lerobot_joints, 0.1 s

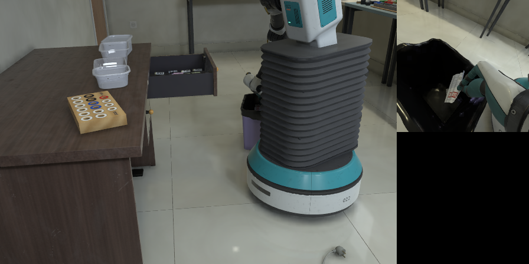R joints -28 28 65 29 -62 -163, -153 -511 297, -12 -32 -94, -94 35 0, 0, tips 7 46 123, 19 39 121, 6 45 64, -10 43 57, -22 41 52. Torso joints 108. Base. Camera 1290 1174 1141, -45 -78 -42, -86 51 -3
{"j1.pos": -28.4, "j2.pos": 28.3, "j3.pos": 65.2, "j4.pos": 29.4, "j5.pos": -61.9, "j6.pos": -163.4, "grip.pos": 0, "thumb_x.pos": 7.2, "thumb_y.pos": 46.3, "thumb_z.pos": 122.7, "index_x.pos": 19.2, "index_y.pos": 39.3, "index_z.pos": 121.3, "middle_x.pos": 6.3, "middle_y.pos": 44.5, "middle_z.pos": 64.0, "ring_x.pos": -10.1, "ring_y.pos": 42.9, "ring_z.pos": 56.8, "little_x.pos": -22.1, "little_y.pos": 41.5, "little_z.pos": 51.8, "t1.pos": 108.1, "forward.pos": 0.0, "left.pos": 0.0, "turn_left.pos": 0.0}

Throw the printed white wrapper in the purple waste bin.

{"j1.pos": -24.5, "j2.pos": 26.7, "j3.pos": 59.5, "j4.pos": 28.1, "j5.pos": -60.5, "j6.pos": -165.2, "grip.pos": 0, "thumb_x.pos": 16.0, "thumb_y.pos": 54.0, "thumb_z.pos": 120.6, "index_x.pos": 19.7, "index_y.pos": 35.7, "index_z.pos": 119.4, "middle_x.pos": 6.3, "middle_y.pos": 45.4, "middle_z.pos": 62.9, "ring_x.pos": -10.3, "ring_y.pos": 42.9, "ring_z.pos": 56.7, "little_x.pos": -21.4, "little_y.pos": 41.5, "little_z.pos": 51.2, "t1.pos": 108.2, "forward.pos": 0.0, "left.pos": 0.0, "turn_left.pos": 0.0}
